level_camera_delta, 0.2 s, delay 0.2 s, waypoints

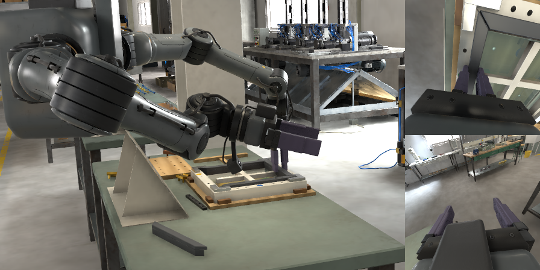R 189 244 1092, 96 26 -14, -15 0 -99, 94. L 225 514 1926, 0 100 0, -97 0 -25, 21. Base. Camera 575, -1 20 98, 100 6 0

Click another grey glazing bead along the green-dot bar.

R498500499500500500500 L490518500500499501479 B500500500
